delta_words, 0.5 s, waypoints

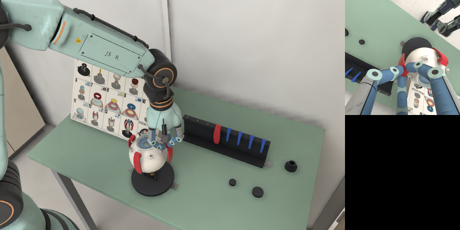R -49 624 530, 3 100 -1, -90 3 44, 10, tips 0 -6 145, 15 8 146, -14 7 147. Base. Camera 1646, -4 70 72, 100 6 0

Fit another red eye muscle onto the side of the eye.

R left 18 down 14 away 6 tipaway 0 close 10t499500500i491498496m512497494 B500500500
